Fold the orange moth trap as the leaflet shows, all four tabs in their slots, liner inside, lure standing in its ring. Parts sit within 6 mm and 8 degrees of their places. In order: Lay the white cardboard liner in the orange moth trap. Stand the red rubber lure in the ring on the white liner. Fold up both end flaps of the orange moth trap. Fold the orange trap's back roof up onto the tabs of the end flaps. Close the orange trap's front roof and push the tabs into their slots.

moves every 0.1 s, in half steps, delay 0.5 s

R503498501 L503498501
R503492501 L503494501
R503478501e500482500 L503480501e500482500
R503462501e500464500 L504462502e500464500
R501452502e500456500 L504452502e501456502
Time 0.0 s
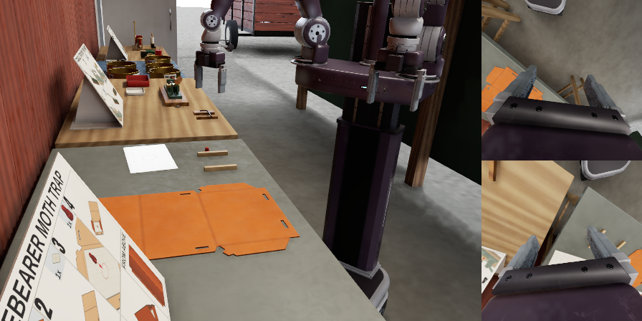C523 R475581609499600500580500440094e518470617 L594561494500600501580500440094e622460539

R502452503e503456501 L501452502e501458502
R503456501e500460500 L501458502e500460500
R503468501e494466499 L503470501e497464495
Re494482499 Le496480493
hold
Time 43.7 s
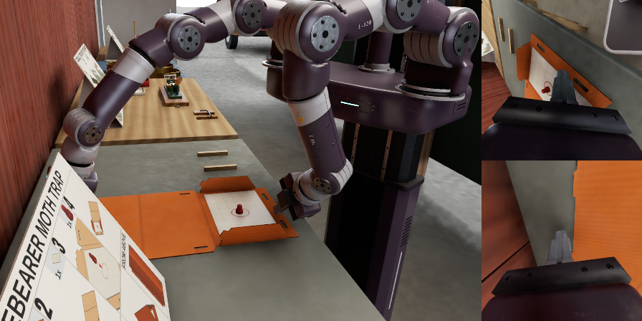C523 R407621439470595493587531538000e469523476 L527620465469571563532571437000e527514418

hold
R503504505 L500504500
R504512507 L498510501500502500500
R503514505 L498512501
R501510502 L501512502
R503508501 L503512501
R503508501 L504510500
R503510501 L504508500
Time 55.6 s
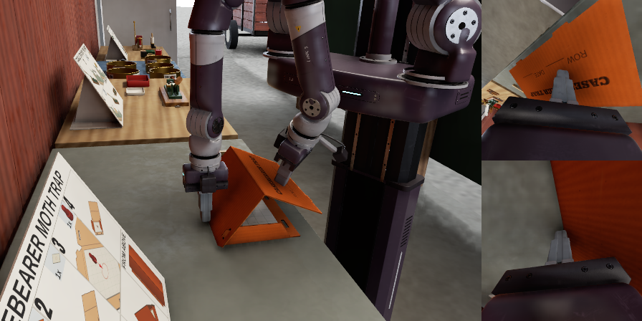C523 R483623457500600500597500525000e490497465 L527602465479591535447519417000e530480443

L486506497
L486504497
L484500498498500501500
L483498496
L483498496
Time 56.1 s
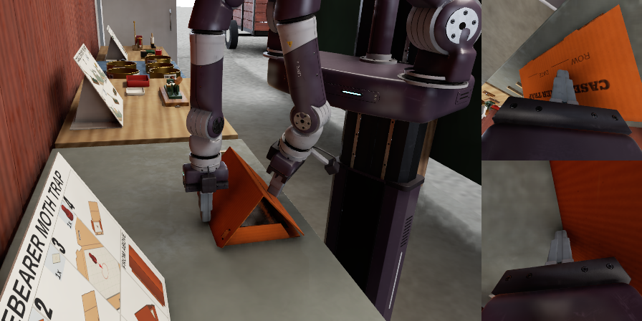C523 R483623457500600500597500525000e490497465 L523608464479591535447519417000e528487442

L484496498
hold
hold
hold
L497498502
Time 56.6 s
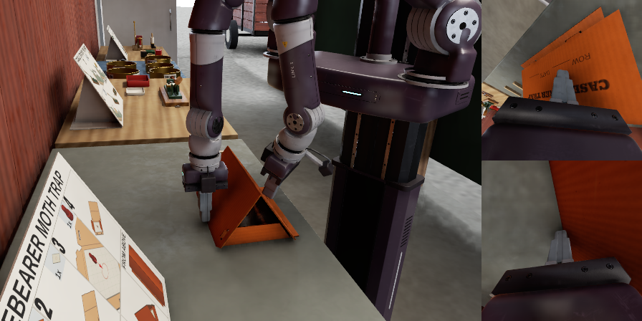C523 R483623456500600500597500525000e490497465 L520609463479592535447519418000e527487441

R505500504 L502494503
R498498501 L510490505
R488492500 L519484504
R478476495 L522474500
R474460493 L520464494
R473452491 L521460491
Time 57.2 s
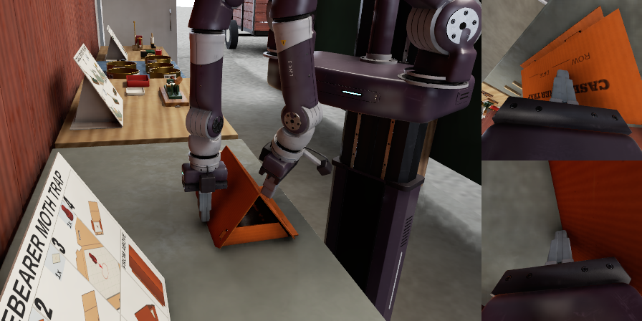C523 R483623456500600500597500525000e490497466 L520608463479592534447519418000e527486441

R474450493500500500517 L520460490500500500517
R480438494 L515458486
R486424497500500500525 L511456484500500500522
R491418497 L510454482
R492418498500500500514 L508456483502500499514
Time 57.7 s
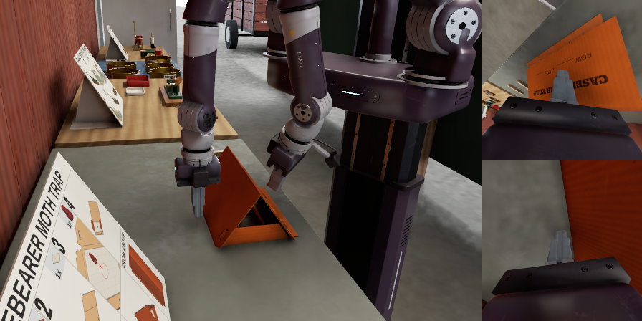C523 R478618455500600500597500525000e488493467 L523603462478591534447518417000e530481441

R492424498 L508458483
R492432498 L506462484
R494454499 L503476491
R499478498 L502488496
R500492500
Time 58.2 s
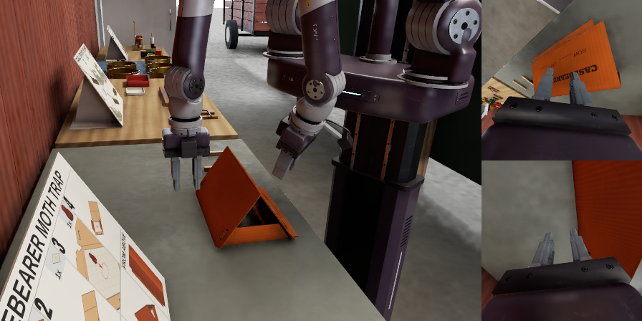C523 R473600454500600500597500525034e489477473 L527591458478591534447518417034e536469437

R500498500500500500503 L502498499500500500503
L503500501
R503498501
hold
hold
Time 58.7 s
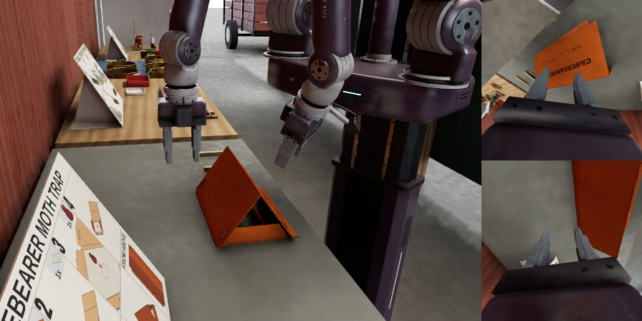C523 R471585453500600500597500525048e493466477 L528583455478591535447519417048e541461434

hold
hold
hold
hold
hold
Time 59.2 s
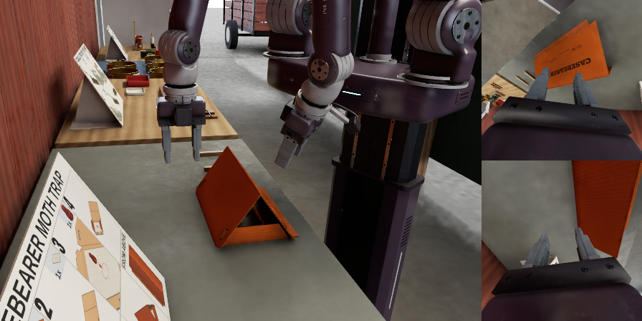C523 R471585453500600500597500525051e493466478 L528583455478591535447519417048e541461434

L501498502
hold
L501500502
hold
hold
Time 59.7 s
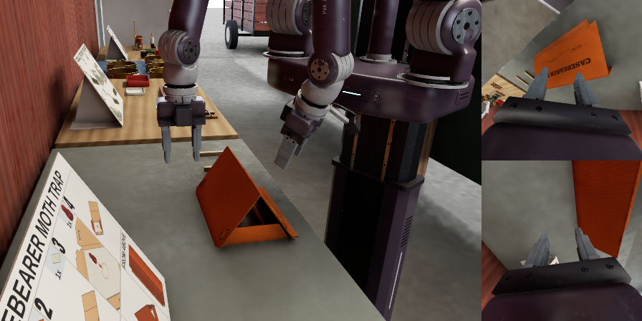C523 R471585453500600500597500525051e493466478 L528583455478591535447519417051e541461434

hold
hold
hold
hold
hold
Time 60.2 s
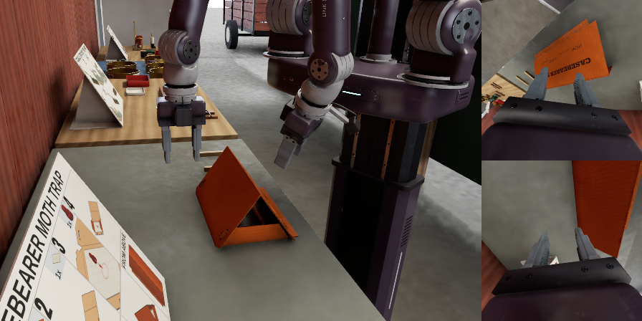C523 R471585453500600500597500525051e493466478 L528583455478591535447519417051e541461434

done
